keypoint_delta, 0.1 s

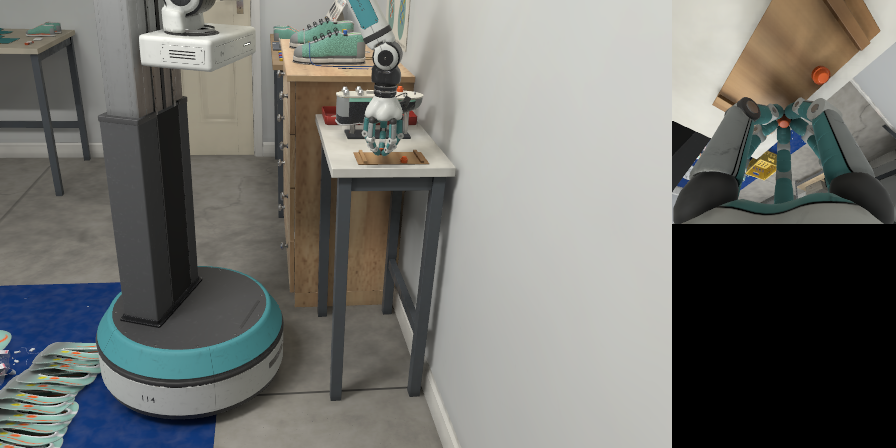R 142 519 1567, 0 100 0, -13 0 -99, 14, tips 0 -15 145, 15 -5 145, 9 12 145, -9 12 145, -15 -5 146. Camera 1379, 1 43 90, 100 -3 0

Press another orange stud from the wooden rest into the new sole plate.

R504470511499501485502501513t500509495i487503493m491490493r508490492l513504493
